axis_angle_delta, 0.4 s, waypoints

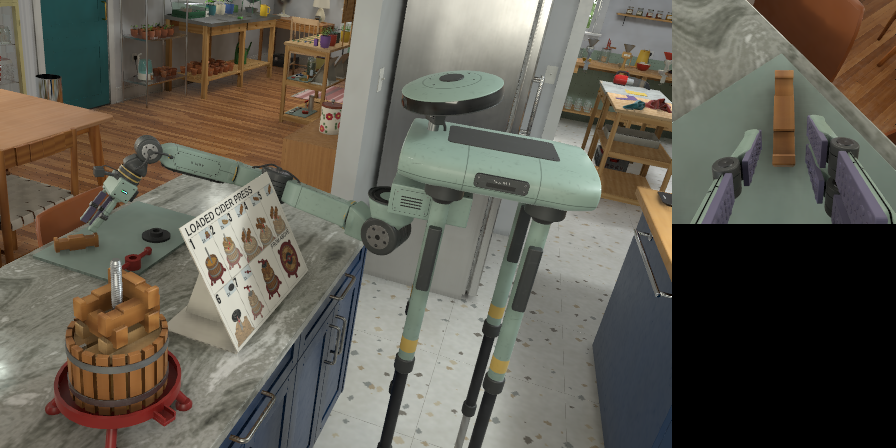R 992 191 83, 43 43 -80, 71 -71 0, 38. Base. Camera 126 1462 808, 15 -90 -41, -97 -22 13

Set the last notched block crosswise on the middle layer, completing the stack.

position: 0.0 -0.1 -3.5
base: 0.0 0.0 0.0
